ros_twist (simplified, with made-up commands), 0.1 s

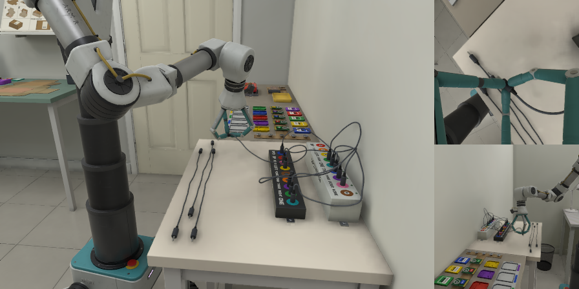R 401 117 52, -16 29 -95, 47 -82 -33, 7, tips 0 -9 164, 9 4 167, -10 4 167. Base. Camera 611 -817 426, -23 90 -38, 97 25 0

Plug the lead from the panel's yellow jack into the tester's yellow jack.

twist: {linear: {x: 0.004, y: -0.009, z: 0.232}, angular: {x: -0.30, y: -0.20, z: 0.48}}
gripper: {position: 0.000}
thumb: {thumb_x: 0.000, thumb_y: 0.000, thumb_z: 0.000}
index: {index_x: 0.000, index_y: 0.000, index_z: 0.000}
middle: {middle_x: -0.004, middle_y: 0.015, middle_z: -0.008}
cmd_vel: {linear: {x: 0.000, y: 0.000}, angular: {z: 0.00}}
